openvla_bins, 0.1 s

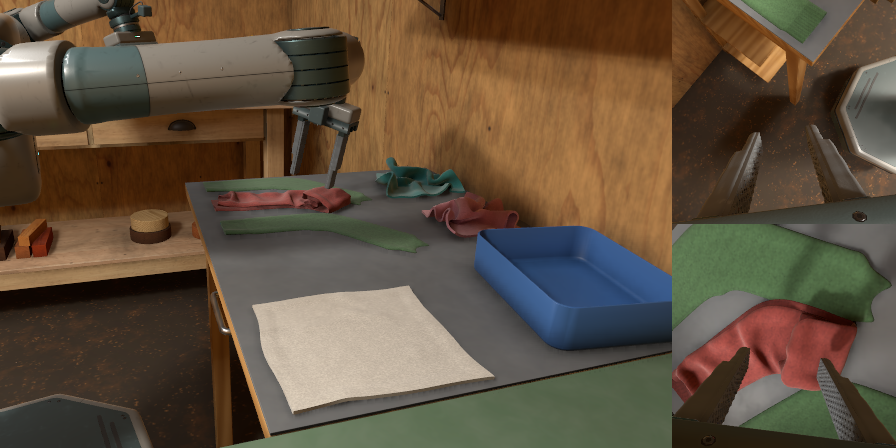R -49 -104 1219, -22 87 43, 86 38 -33, 74. L -455 -305 1426, 28 94 20, -42 30 -86, 48. Base. Camera 1203, 3 -94 -35

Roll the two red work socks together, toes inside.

128 129 128 129 128 128 148 128 128 128 128 128 128 96 128 128 128
